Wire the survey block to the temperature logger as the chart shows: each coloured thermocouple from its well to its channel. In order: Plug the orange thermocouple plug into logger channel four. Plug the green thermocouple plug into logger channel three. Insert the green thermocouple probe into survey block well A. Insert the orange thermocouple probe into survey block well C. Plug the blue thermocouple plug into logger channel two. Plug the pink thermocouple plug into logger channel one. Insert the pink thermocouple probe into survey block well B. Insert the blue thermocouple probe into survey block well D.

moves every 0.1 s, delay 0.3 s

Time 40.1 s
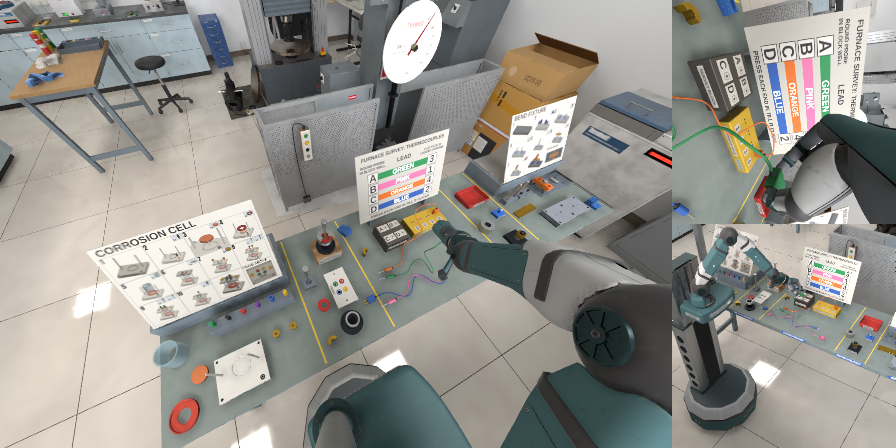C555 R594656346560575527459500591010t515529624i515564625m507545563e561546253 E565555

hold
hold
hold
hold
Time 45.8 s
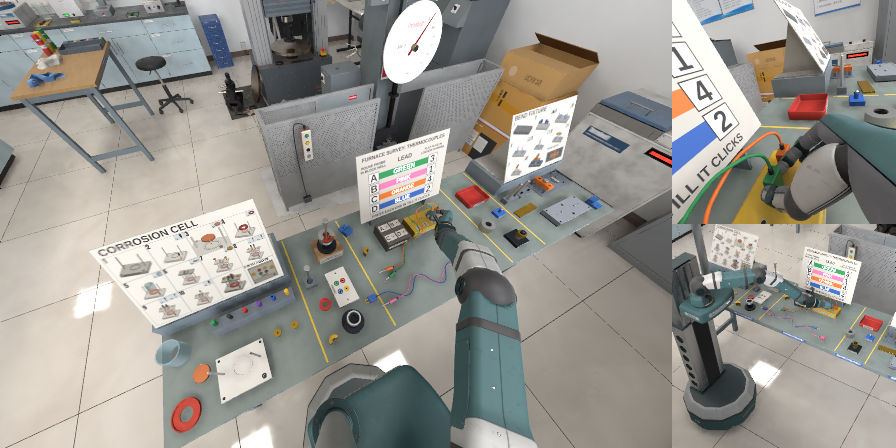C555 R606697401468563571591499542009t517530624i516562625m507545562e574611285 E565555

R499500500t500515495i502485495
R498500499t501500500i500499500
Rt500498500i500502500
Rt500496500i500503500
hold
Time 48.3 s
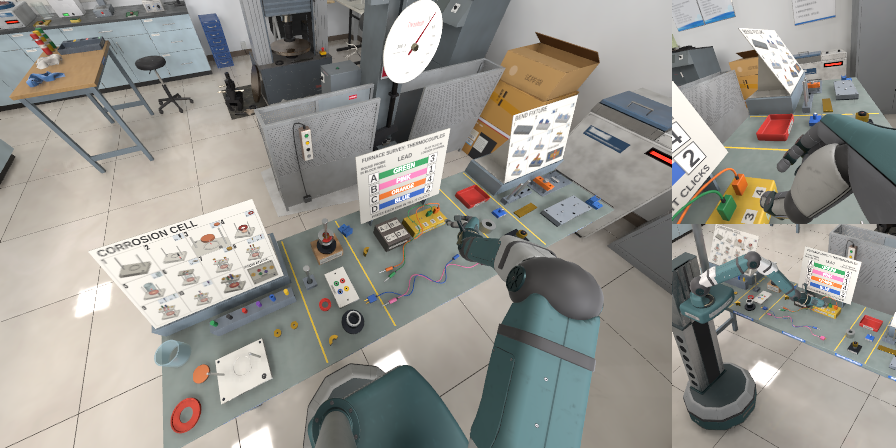C555 R615678379474564573594499534016t515525624i515568625m506543574e579581276 E565555

B535500500
B520500500
hold
hold
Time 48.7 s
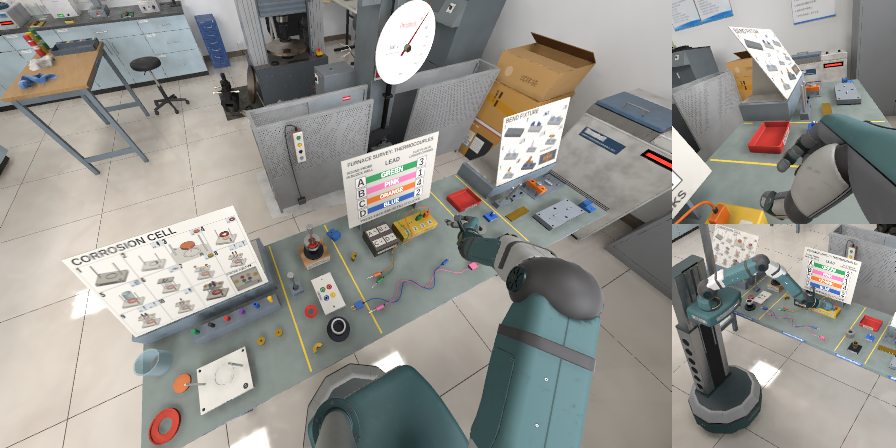C555 R614678379474564573594500534016t515525624i515568625m506543574e577581275 E565555

hold
hold
hold
hold
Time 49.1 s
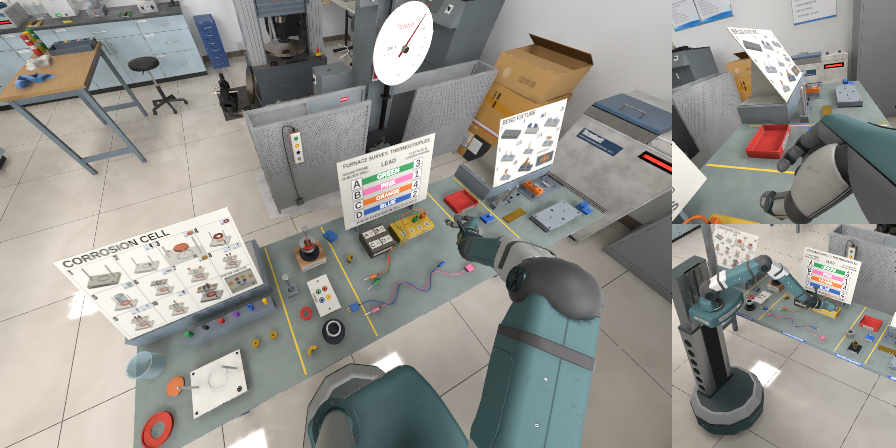C555 R615678379474564573594500534016t515525624i515568625m506543574e578581276 E565555

hold
hold
Ri500501500
Rt500495501i500507501
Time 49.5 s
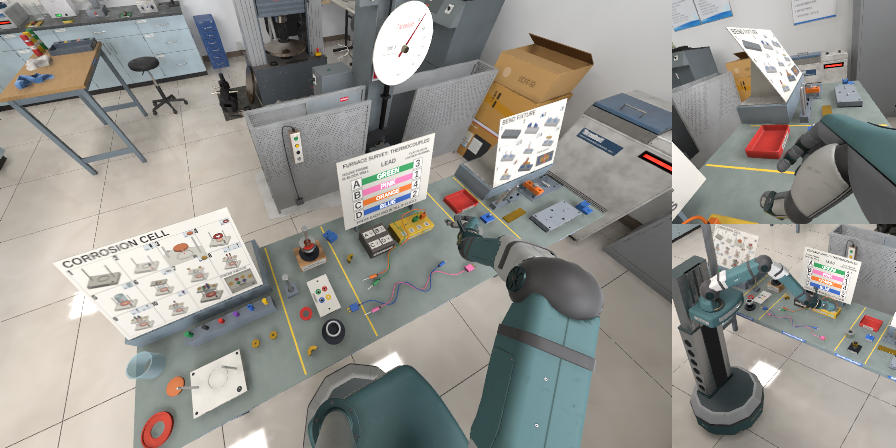C555 R615678379474564573594500534016t515525624i515568625m506543574e578581276 E565555

Rt500484503i499519502
Rt500472501i500528500
Rt500470498i500526498
Rt501478496i501519496
hold
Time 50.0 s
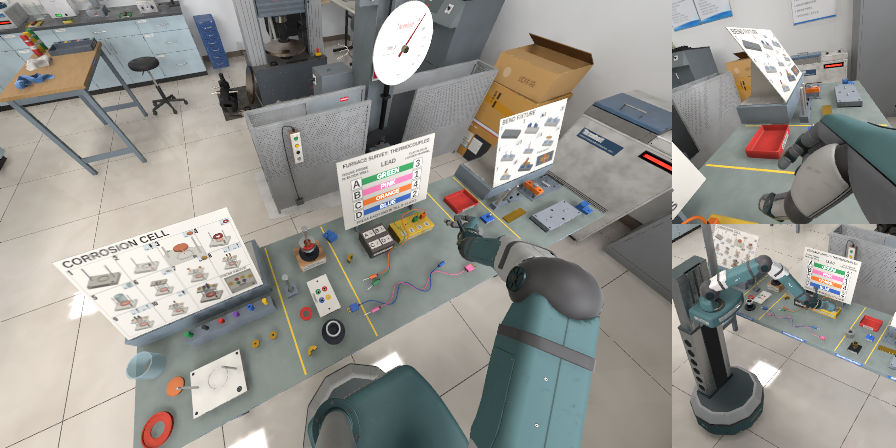C555 R615678379474564573594500534033t515514626i515582627m506543574e578581276 E565555

hold
Ri500503499
hold
R499500499t500509502i500495501
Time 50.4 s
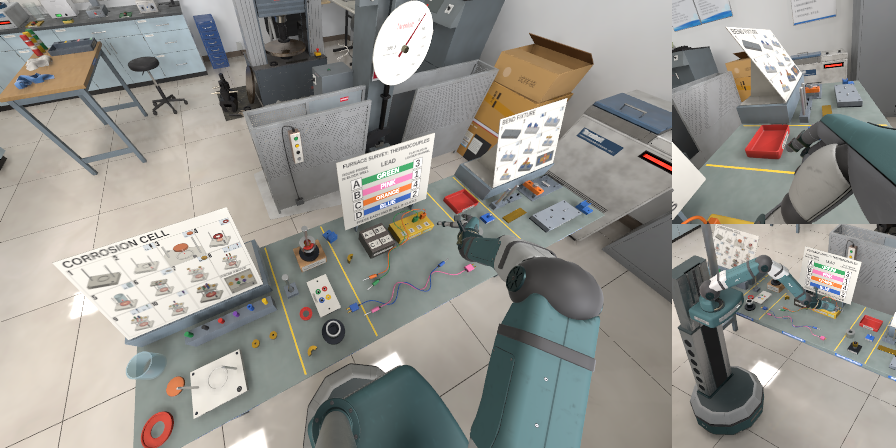C555 R615678379474564573594500534070t516488623i515603625m506543574e578581276 E565555

R494501495497501504500t500517501i500487501
R487502491494503510500t500517497
R479503485490505515500t500512493i500493498
R471505480486507519500t500511485i500492488
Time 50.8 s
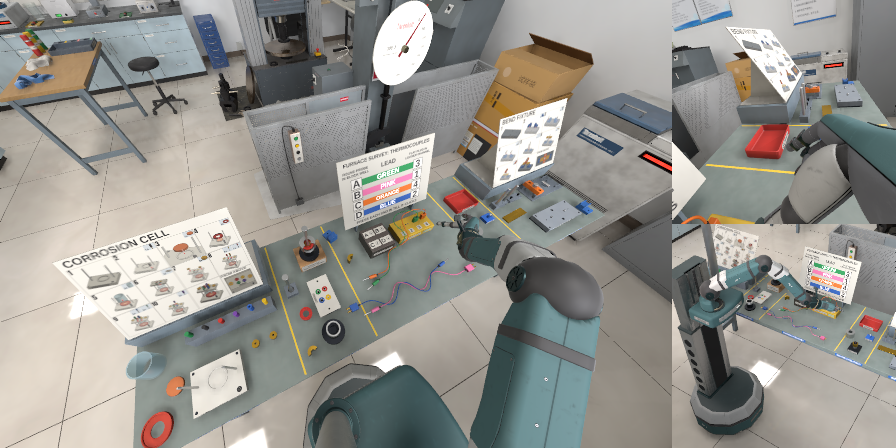C555 R614678378474564572594501534064t516492624i515599626m506543574e577580275 E565555

R465506476482509522500t500510486i500488482
R461507473478511523500t501512490i501490485
R457507472476513522500t501512496i501491493
R456507471474514520500t500507498i501490498
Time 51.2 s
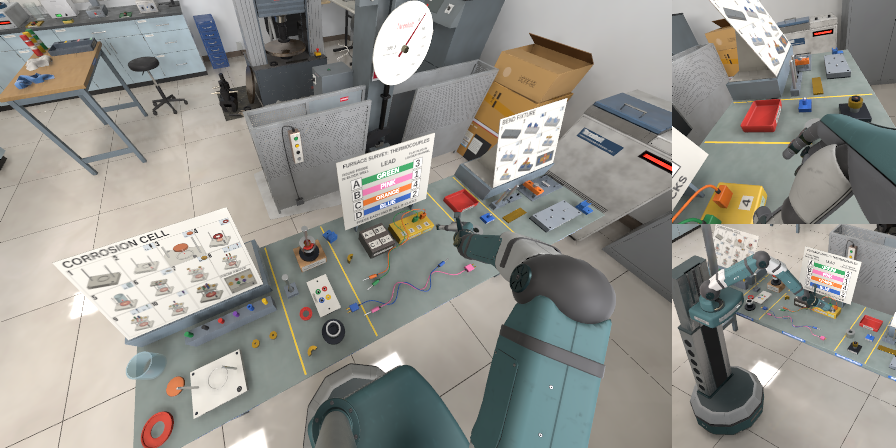C555 R604680371464567564593529523036t516512613i515583619m506543574e573573273 E565555

R455507471473515518500i501495499
R454507471471516515500t500499500i501495500
R454508470469515511500t500499500
R454508471468515508500t501502500
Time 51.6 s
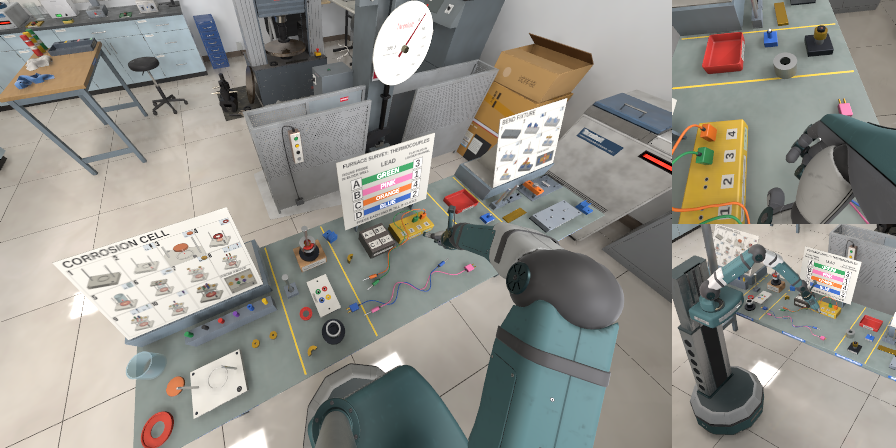C555 R585684358452574548580559489018t517524607i517571608m506543574e566568273 E565555

R453508471468515504500
R452508470467514500500t500502499i500497499m500500499
R453508471467512496500t500502500i500499500m500500501
R455509473468510493500t500502500i500498499m500500499
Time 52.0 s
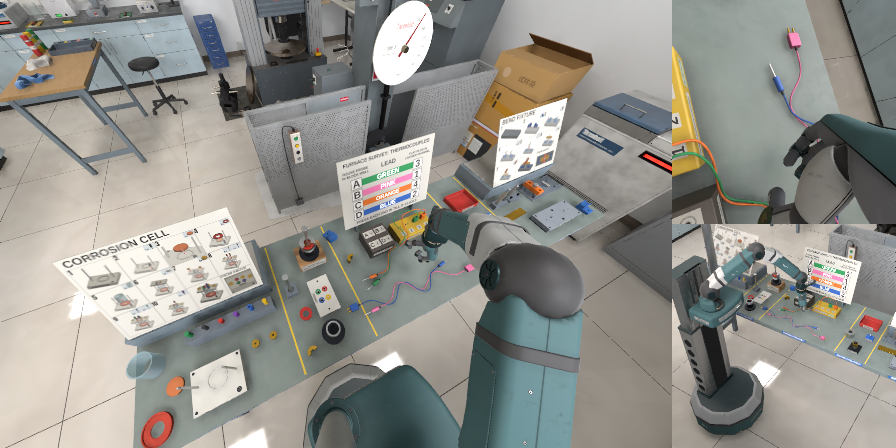C555 R565688344450583525563555445016t517524606i518567608m506543574e557573278 E565555

R461513476472507491500t500501500i500501500m500500501
R469518480477504491500
R483521488487502494500
R495520496495501498500
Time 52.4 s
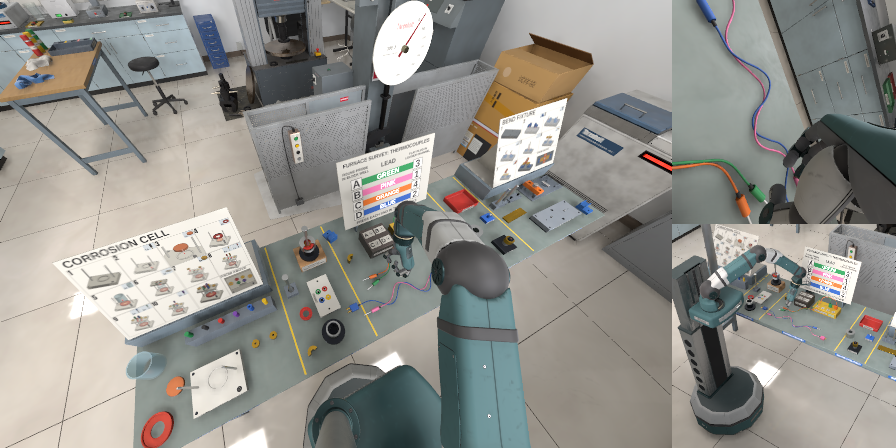C555 R545692331458591493553518417013t517527606i518566607m506543574e546588285 E565555

R501513499
hold
hold
hold
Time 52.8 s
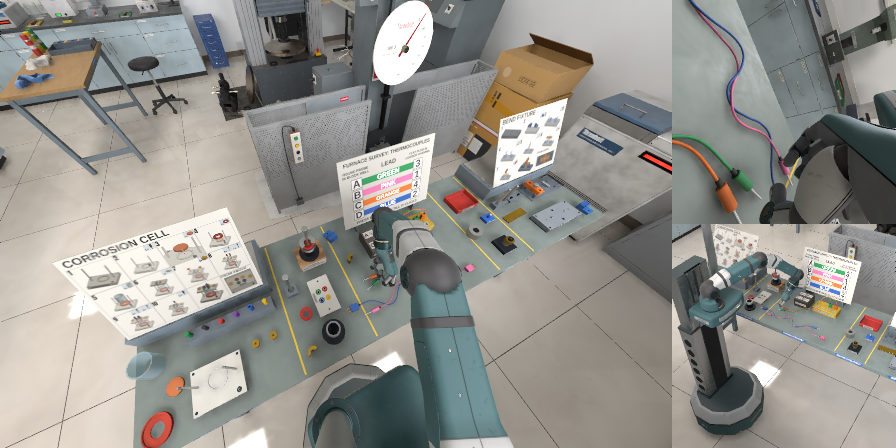C555 R539700326465591479551500414013t517527606i518567607m506543575e542599288 E565555

R500509501499498502500t500501500i500499500m500500499
R499518502498497503500t500503499i500497499m500500498
R499523502499497503500t500501500i500499500m500500499
R499523501500498502500t501504499i501496499m500500498
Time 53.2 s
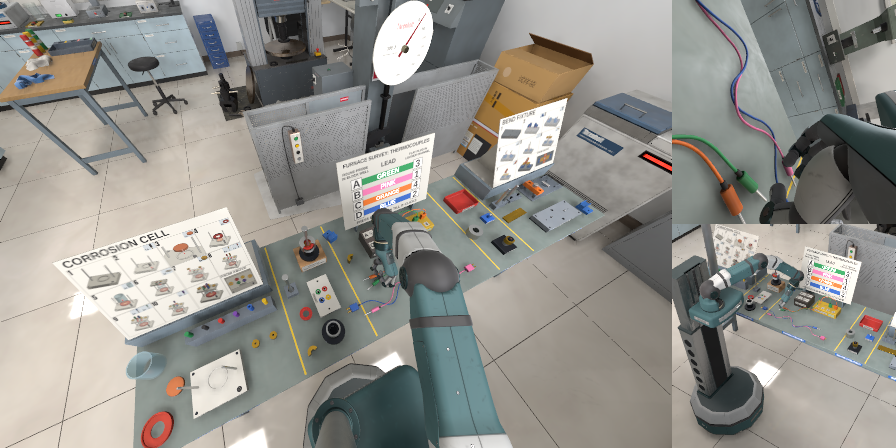C555 R539702327464591478552500415013t517527606i518567607m506543574e542601289 E565555

R499518500500499501500t500500501i500499500m500500501
R500513500t500503499i500496499m500500499
R500507500t500499501i499501501m500500502
Rt502497502
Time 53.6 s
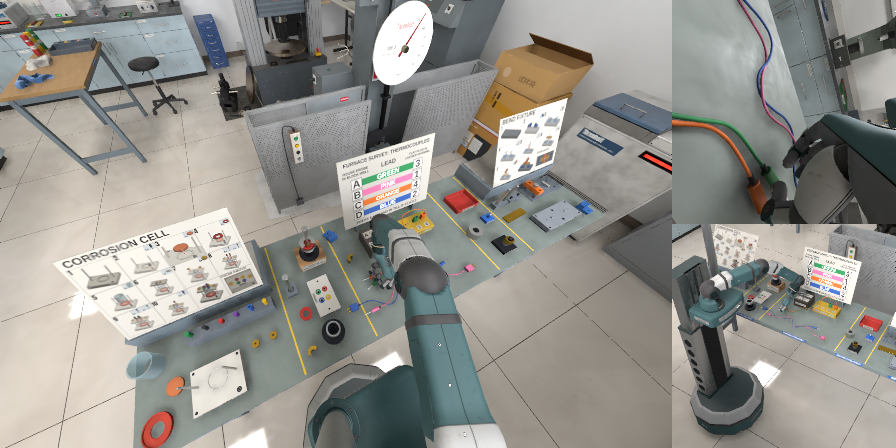C555 R538711327462589475555500416008t517530605i518564607m506543573e542610290 E565555

Rt503496504
Rt504495504i500501500
Rt504495504
R499505499t505494504
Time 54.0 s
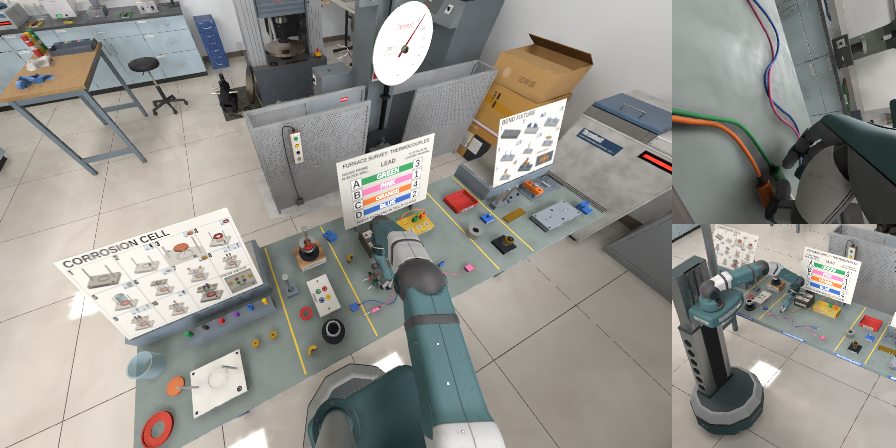C555 R539712328462589476555501416007t515532604i518565608m506543574e542611290 E565555

hold
R499504498t506495504
R500501497
R501500495t506496504
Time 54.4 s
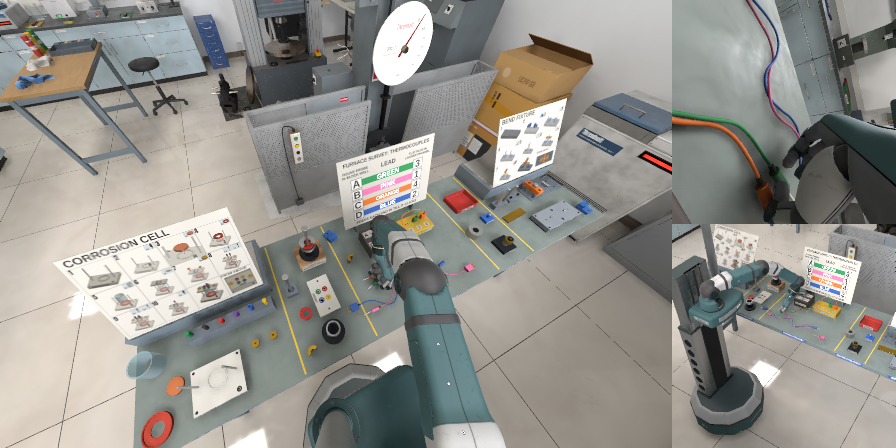C555 R539711328461589477555502416009t515530605i518565608m506543574e543610290 E565555

R503502494498501499500t506497503
R504505492
R505506491499501500500t504499500
R504506492499501500500t504500500
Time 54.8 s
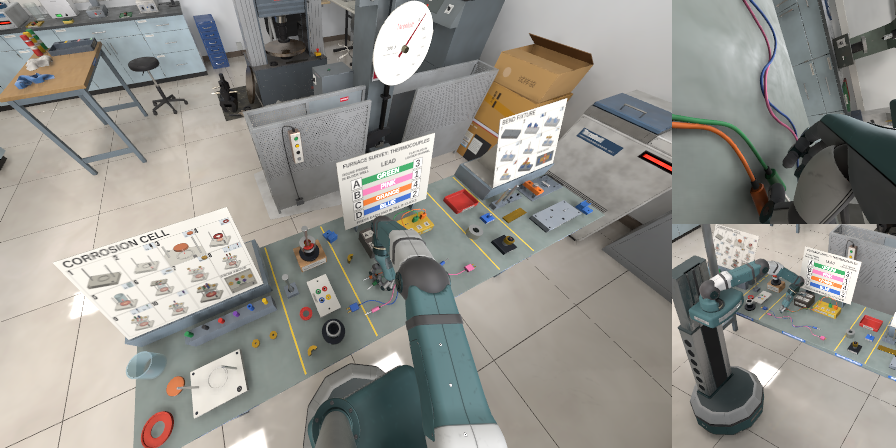C555 R540711326461589476554501416013t518527608i518565608m506543574e543608290 E565555

Rt504501499
Rt503502499
R499504499
Rt503503498
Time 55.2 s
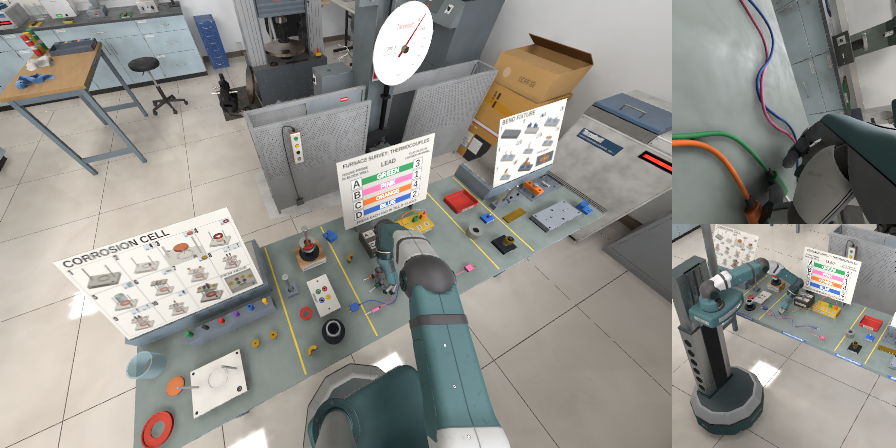C555 R541712323461589477553502415014t518525609i518565608m506543574e544606290 E565555

Rt503504498
hold
Rt503504499
R500502497498501499500
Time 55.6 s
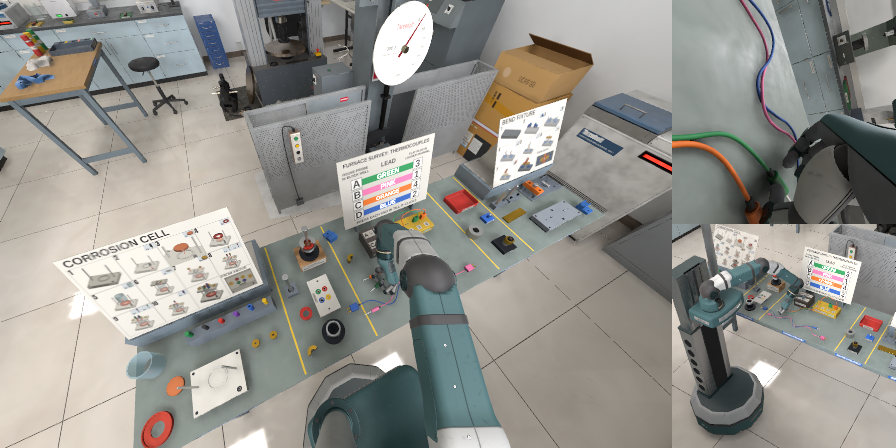C555 R541712323461589477553502415012t518527607i518565608m506543574e544606290 E565555

R501500495
R502500495
R503502495499501500500t501499500
R503502496t498499501
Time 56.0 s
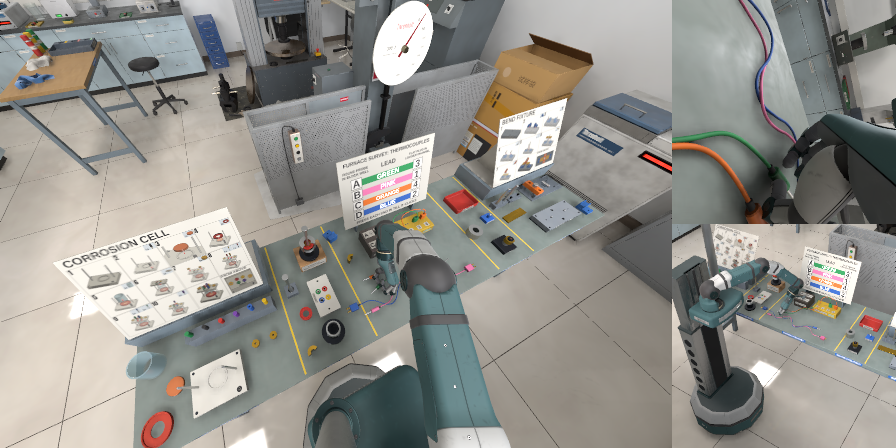C555 R542712322461589477553501415008t519531606i518565608m506543574e545605289 E565555

Rt497498501
R500500499
hold
hold
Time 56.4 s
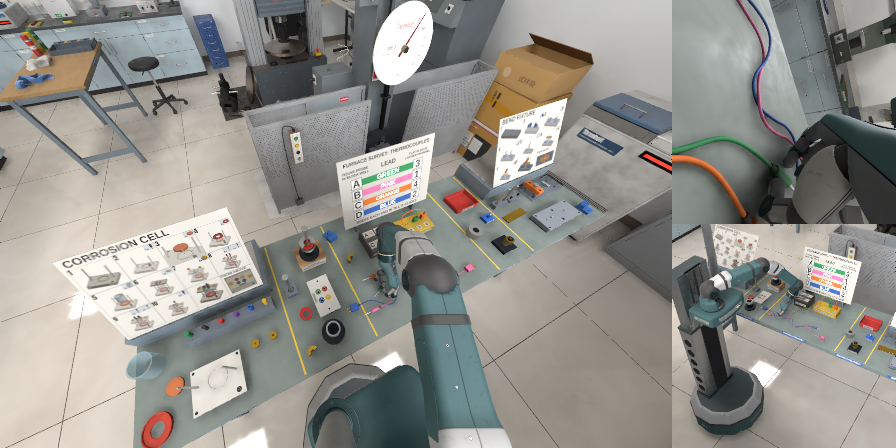C555 R543713321461589476552500415009t519530606i518565608m506543574e545605289 E565555

hold
hold
hold
Rt500505500i500495500
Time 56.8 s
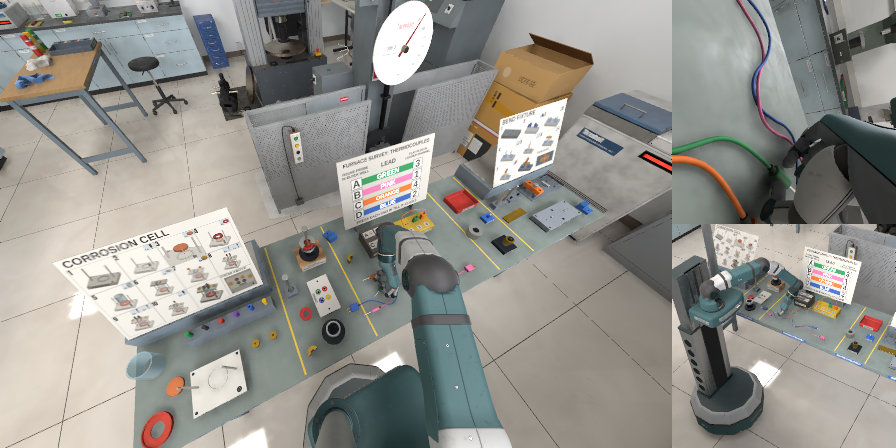C555 R543713321461589476552500415010t518529607i518565608m506543574e545605289 E565555

hold
Ri501495500
Ri501495500
Rt500501500i501495500
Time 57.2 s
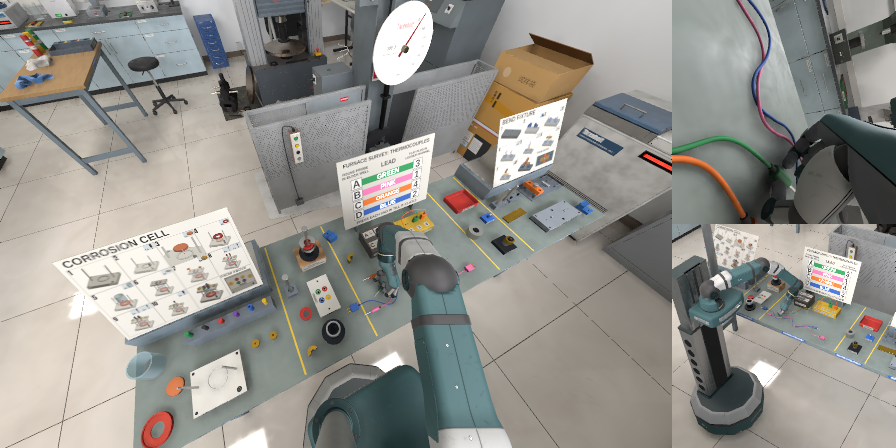C555 R543713321461589476552500415005t518532607i518562608m506543574e545605289 E565555

Rt500498499i500499499
Rt500502497i500497497m500500498
Rt501505496i501495496m500500497
Rt501506497m500500497
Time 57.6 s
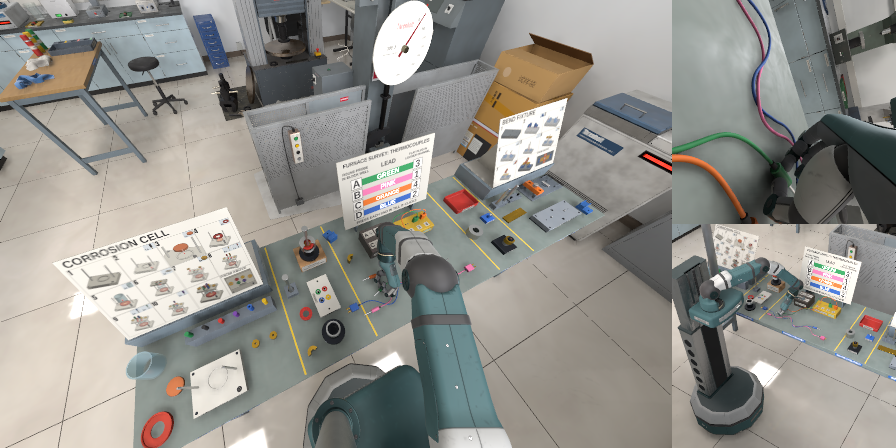C555 R543713321461589476552500415003t518533607i519558608m506543574e545605289 E565555

Rt500507498i501493497m500500497
Rm500500497
Ri501492497m500500497
Rm500500497
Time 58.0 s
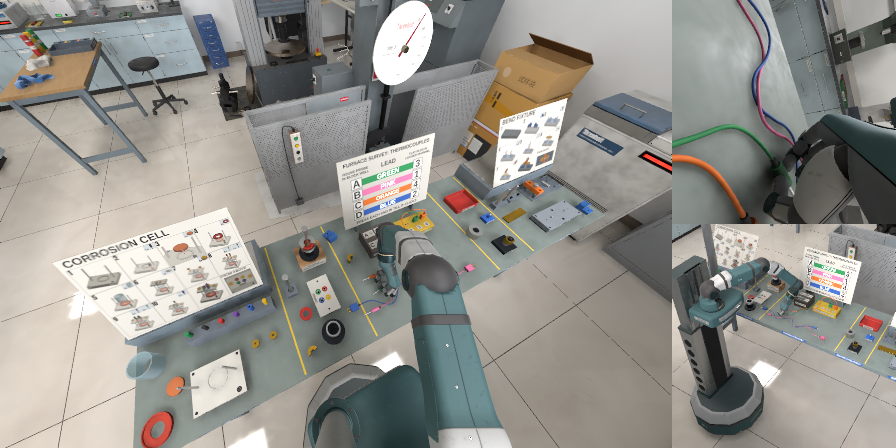C555 R543713321461589476552500415001t518534605i519558607m506543571e545605289 E565555

R500499500
R500492500t501507497m500500497
R500483500
R500472500i502492495m500500497
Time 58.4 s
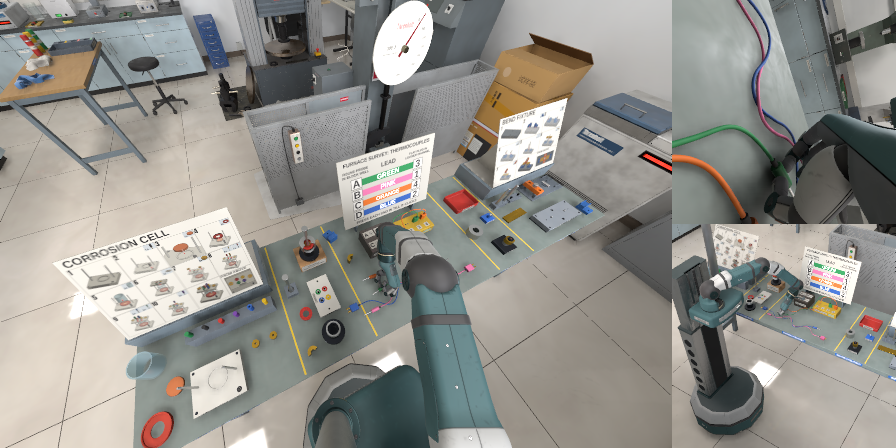C555 R543713321461589476552500415001t518534606i518558608m506543567e545605289 E565555

R501463500
R502458501500501500500
R504457502m500501499
R504465502
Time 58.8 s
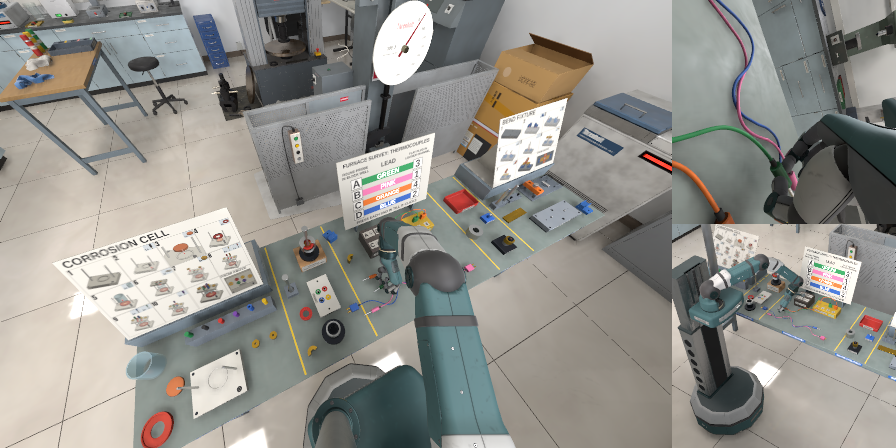C555 R543701321461589477552500414001t518534606i519557608m506543564e545595288 E565555

R503475501
R501486501
hold
hold
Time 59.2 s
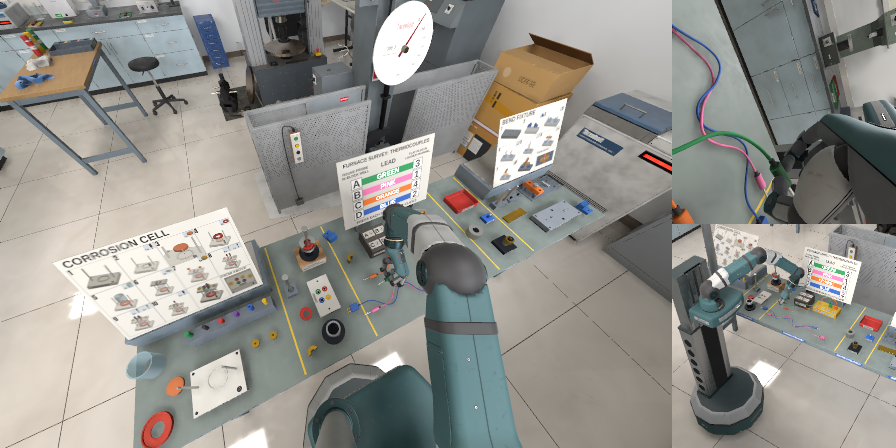C555 R544686322460589477551501414002t518534606i519557608m506544563e546585285 E565555

hold
hold
R500500501501500500500
R500499504505499501500t500509496i501490494m500501500
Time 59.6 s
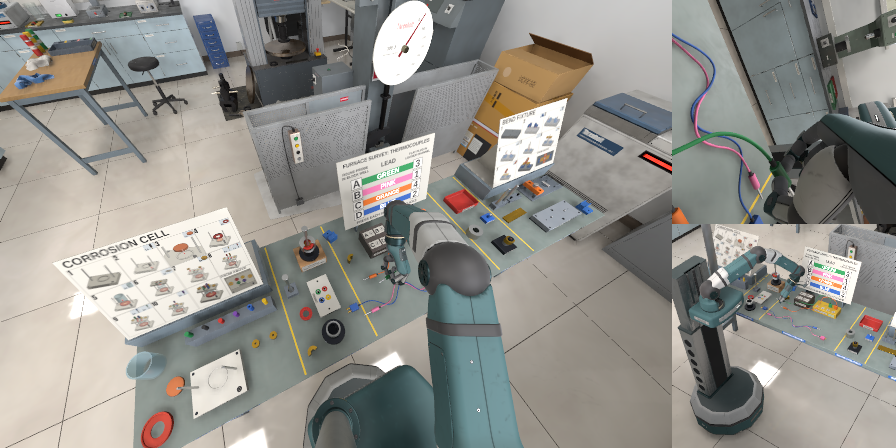C555 R544685322460589477551500414002t518534606i519557608m506544563e546585284 E565555

R500498507510497503500t501510495
R499498511516494505500t501511495i502489493
R498497515521491506500
R498496519525489506500
R498496521528488505500
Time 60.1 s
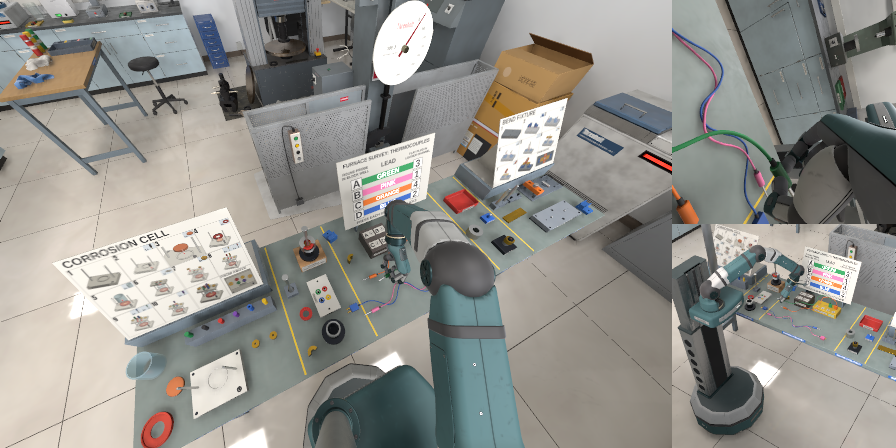C555 R544685324458590485554511416002t518534606i518557608m506545563e547579282 E565555

R498497522530487504500
R498497522530486503500
R497497523530485501500
R497497523530485499500
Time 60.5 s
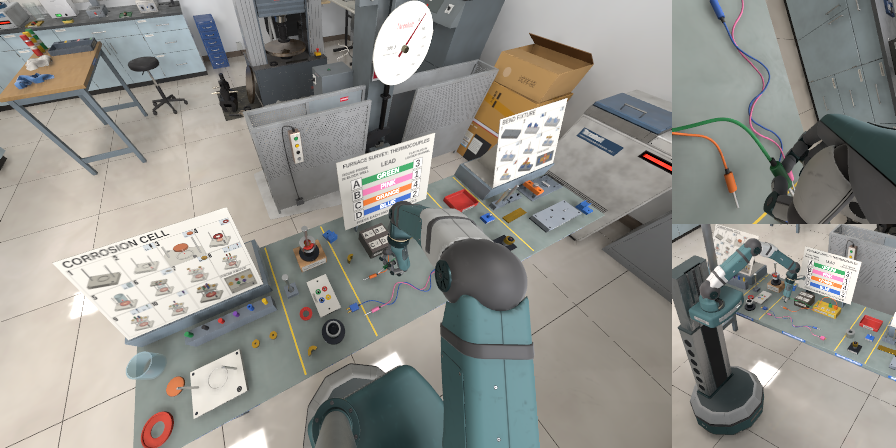C555 R543684334451586511564544437002t518534606i518557608m506545563e547566274 E565555

R498497522529486498500
R498497522529486496500
R498498522529487495500
R498498523529488494500
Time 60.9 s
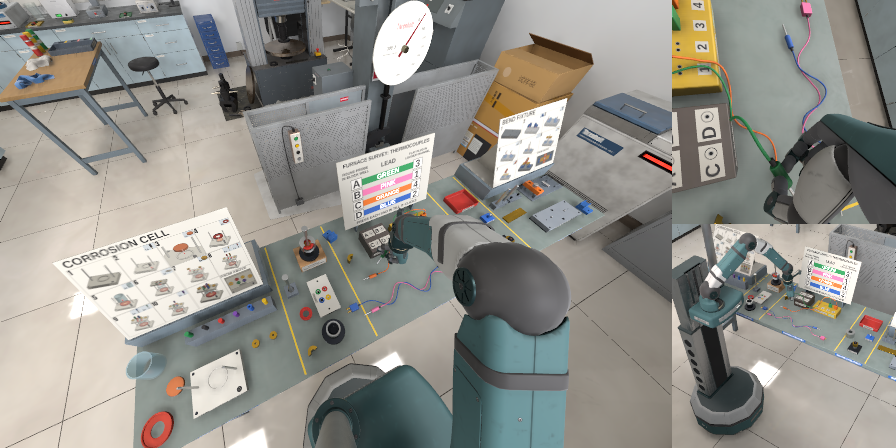C555 R542682345445576535574564478002t518534606i518557608m506545563e547559269 E565555

R499499523529488492500
R498499523528489491500
R498499523529490490500
R498499523529491489500
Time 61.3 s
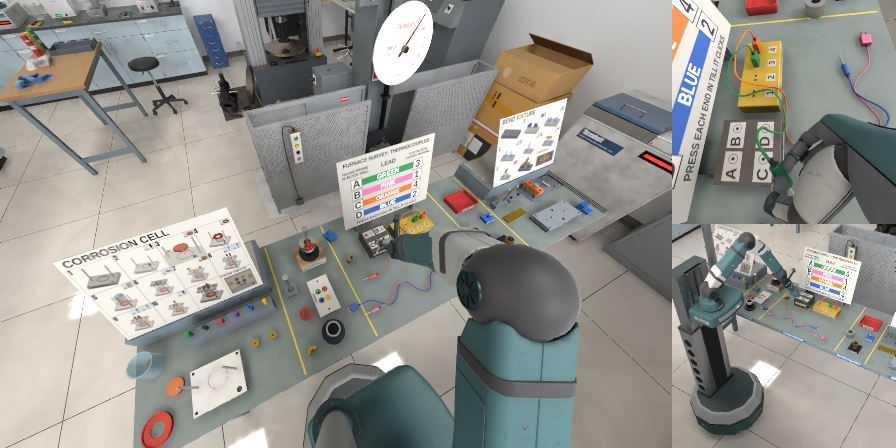C555 R540680356442561553579558520002t518534606i519557608m506545563e547561270 E565555

R498500523529492488500
R497502523528493488500
R495508523525495489500
R494515521519496492500
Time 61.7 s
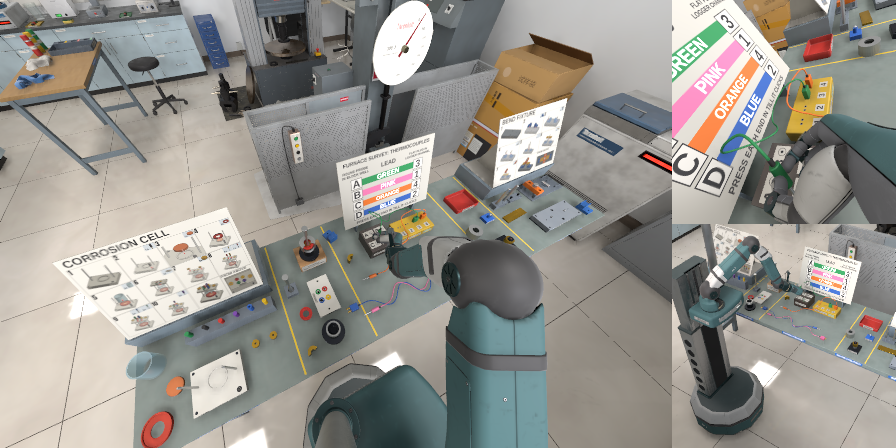C555 R539679366441546567581530551001t518534606i519557607m506545563e546571278 E565555

R495519514511498496500
R496518508
R498511503501500500500
hold
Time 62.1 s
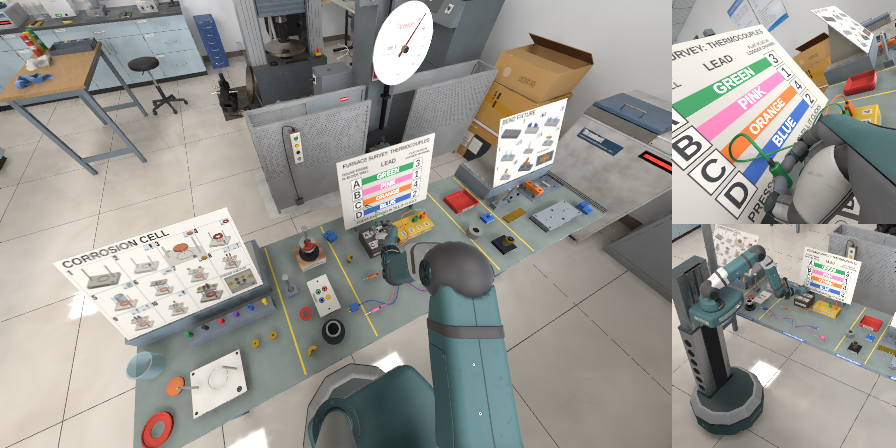C555 R537682376441532574578499562001t518534606i519557607m506545563e546588285 E565555

hold
hold
R500504500
R500507499500500500500
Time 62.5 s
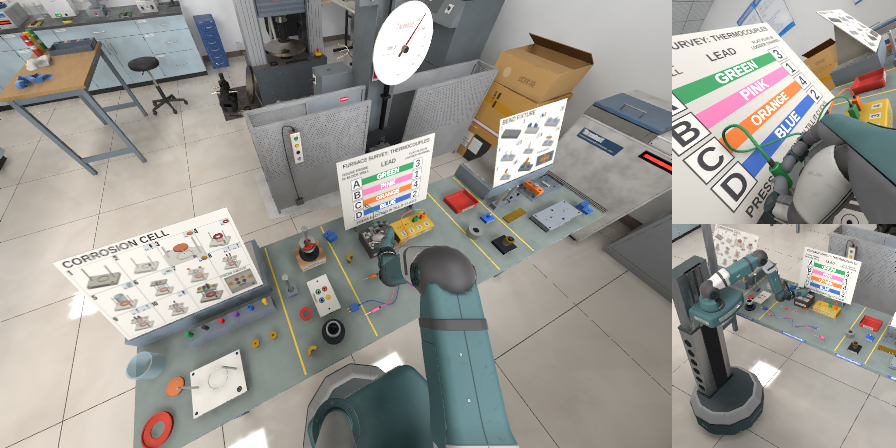C555 R536686377441531575578498562002t518534607i519557607m506545563e545591287 E565555

R500508499
R500506500
R500504500
hold
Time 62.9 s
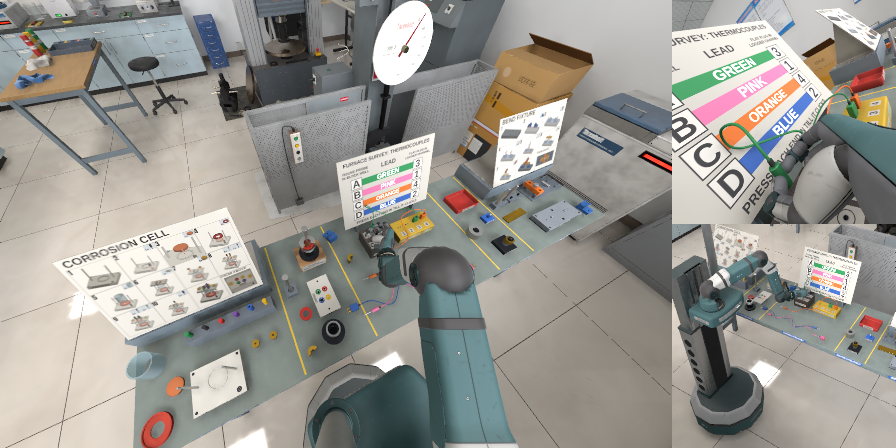C555 R536688377441531575578498562002t518534607i519557607m506545563e545594287 E565555

hold
hold
R500505500t501516491i503485490
R500510500t501518489i504483488
R500511500t501519489i504482488
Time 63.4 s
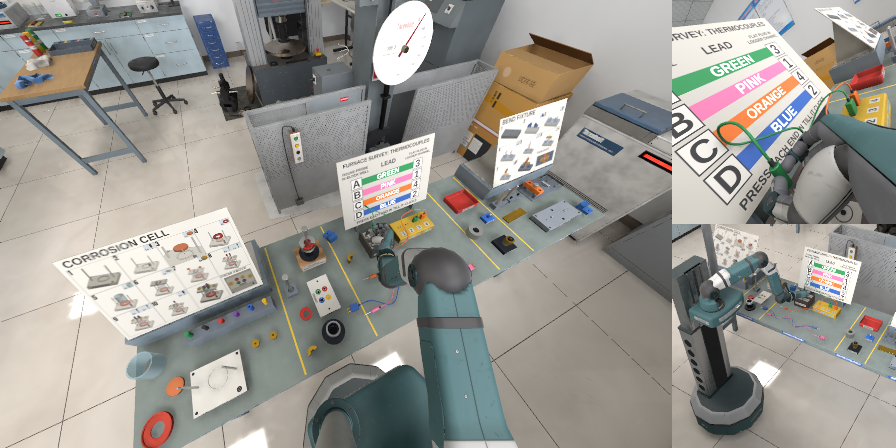C555 R536689377441531575578498562002t518534607i519557608m506545563e545595287 E565555

R500512499
R500512499
R500514499
R500514499
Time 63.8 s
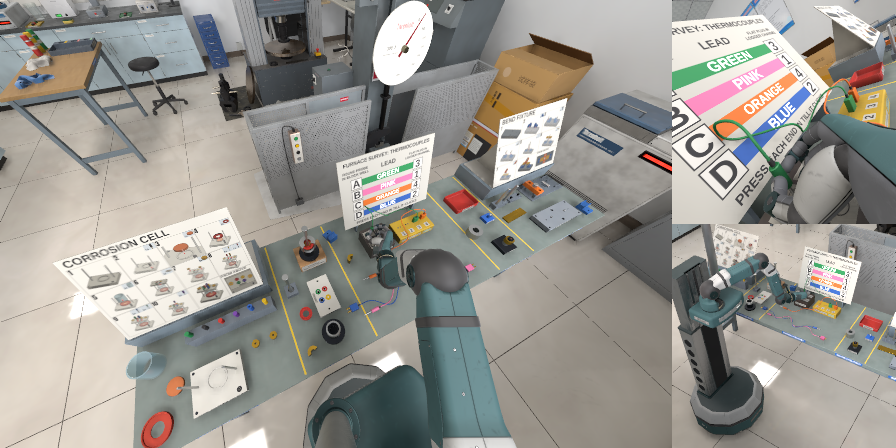C555 R536693377441530575578498562002t518534607i519557608m506545563e545598288 E565555

R500512499
R500511499
R500511499
hold
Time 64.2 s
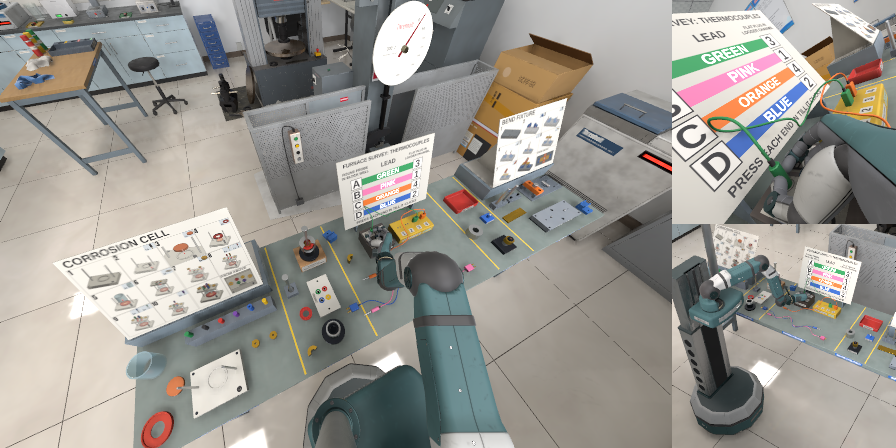C555 R536696378441530575578497562002t519534607i518557608m506545563e545602290 E565555

hold
R500504499
R500499500
R500498500
hold
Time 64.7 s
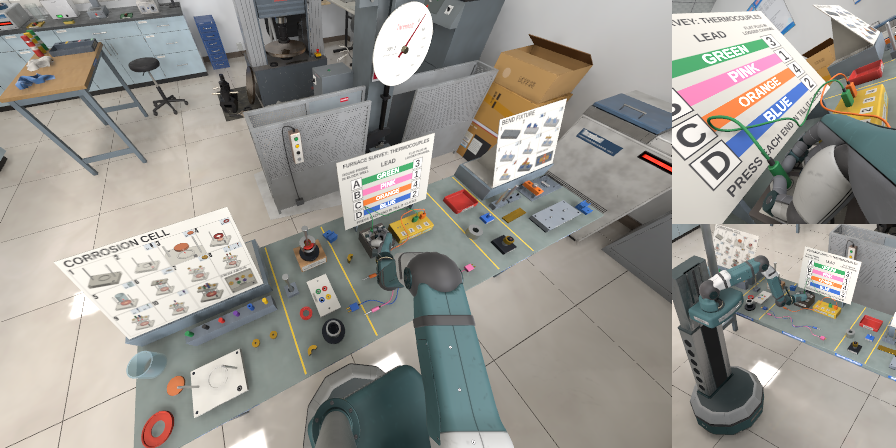C555 R536696378441530575578496562002t520534607i518557608m506545563e545601290 E565555

hold
hold
hold
Rt502518489i504483488
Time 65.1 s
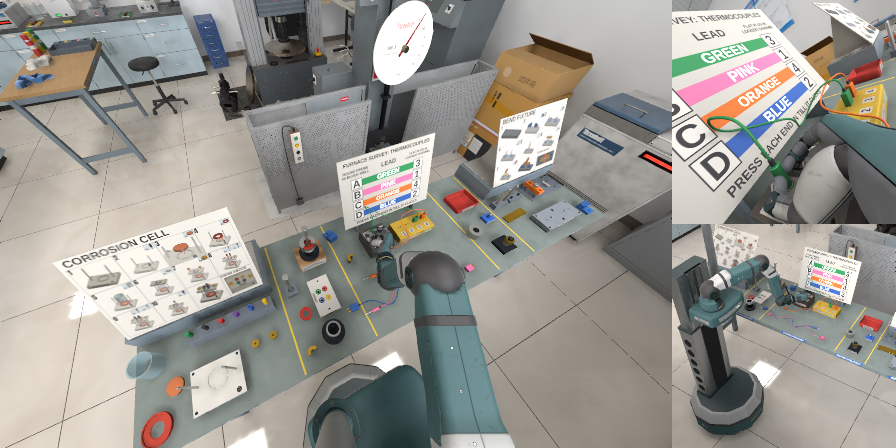C555 R536695377441531575578498562002t519534607i518557608m506545563e545600289 E565555

Rt501509495i502491495
R500500499t500499500i500501500
Rt500497500i500502500
Rt500495501i499505500
R500501500t499492501i498510499m500499503
R501500499t499495500i499508499m500499504
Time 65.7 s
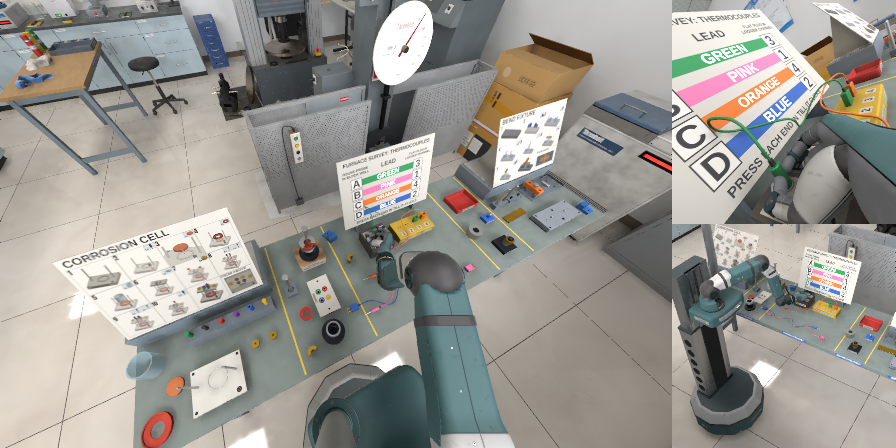C555 R536695377441531575578498562003t518534607i519557609m506545563e545600289 E565555

R505497494500501500500t499498499m500499510
R509493488500502500500i500501500m500500508
R513487483500502500500m500500508
R515482480500503500500m500500503
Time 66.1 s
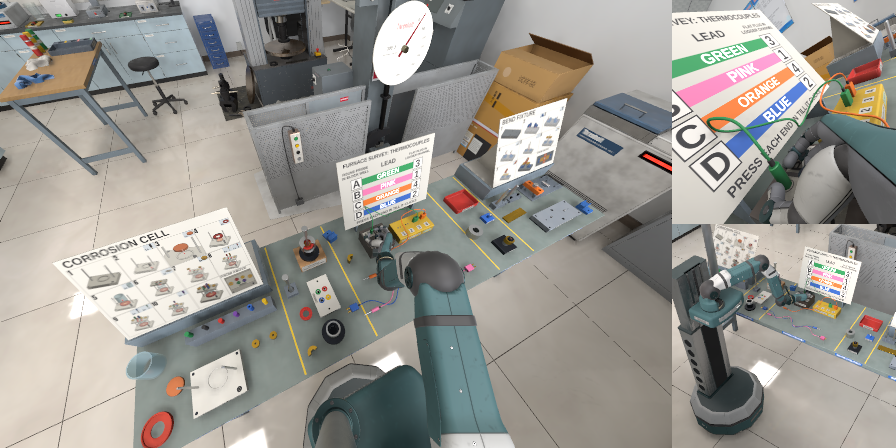C555 R537695377441531575578498562014t518526607i517567608m506544566e546599288 E565555

R516476478500503500500m500500501
R516473478500503500500
R515472479500503500500
R514474481501503500500
